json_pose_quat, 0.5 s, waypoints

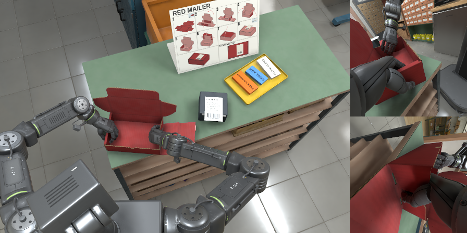R 494 -115 20, 67 -16 -73, 7 99 -15, 0, tips 12 33 104, 18 44 104, 4 41 105, -10 39 102, -23 39 91. L 461 97 27, -36 -1 -93, 7 100 -4, 7, tips 12 -29 104, 18 -48 104, 3 -49 104, -10 -53 101, -23 -51 92. Base. Camera -29 -146 1246, 44 -3 -90, -1 -100 2
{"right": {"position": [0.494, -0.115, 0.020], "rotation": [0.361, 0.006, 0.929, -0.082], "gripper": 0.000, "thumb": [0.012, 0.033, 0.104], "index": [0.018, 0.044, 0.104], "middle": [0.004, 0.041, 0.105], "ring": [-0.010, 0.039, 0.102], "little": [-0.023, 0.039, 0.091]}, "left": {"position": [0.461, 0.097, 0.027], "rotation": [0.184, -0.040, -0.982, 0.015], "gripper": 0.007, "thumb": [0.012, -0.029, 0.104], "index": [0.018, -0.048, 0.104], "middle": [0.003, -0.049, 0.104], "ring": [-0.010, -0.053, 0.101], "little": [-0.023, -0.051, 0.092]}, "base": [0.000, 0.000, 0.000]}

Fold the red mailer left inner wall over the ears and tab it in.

{"right": {"position": [0.494, -0.114, 0.020], "rotation": [0.361, 0.005, 0.929, -0.082], "thumb": [0.015, 0.070, 0.081], "index": [0.016, 0.024, 0.094], "middle": [0.004, 0.029, 0.097], "ring": [-0.009, 0.036, 0.100]}, "left": {"position": [0.460, 0.097, 0.010], "rotation": [0.201, -0.038, -0.979, 0.012], "gripper": 0.011, "thumb": [0.013, -0.027, 0.105], "index": [0.018, -0.051, 0.106], "middle": [0.003, -0.052, 0.105], "ring": [-0.010, -0.051, 0.102], "little": [-0.023, -0.054, 0.092]}, "base": [0.000, 0.000, -0.001]}
